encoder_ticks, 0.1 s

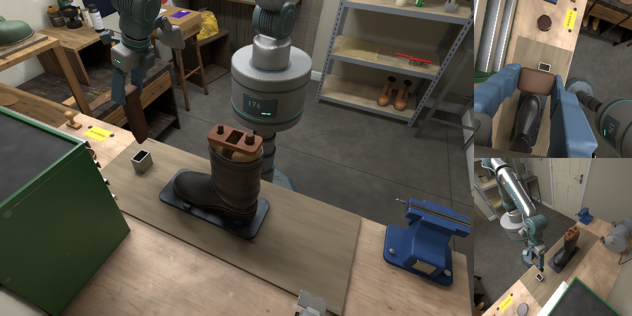R joints 19 27 93 -23 59 -89, 557 -263 1209, -5 -33 -94, -99 15 0, 54. Torso joints 329. Base. Camera 1098 219 1627, -66 -22 -72, -33 94 1
2259,2357,3102,1791,2715,1040,54,329,0,0,2048

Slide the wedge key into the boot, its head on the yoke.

2213,2325,3075,1805,2786,1058,42,329,0,0,2048
